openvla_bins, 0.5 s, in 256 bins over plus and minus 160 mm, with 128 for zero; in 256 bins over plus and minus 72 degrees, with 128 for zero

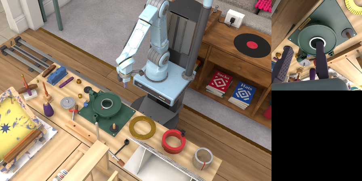R -61 -31 1587, -4 63 78, 42 72 -55, 47. Base. Camera 1423, 4 -63 -77

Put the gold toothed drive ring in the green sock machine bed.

191 213 142 127 142 145 155 128 128 128
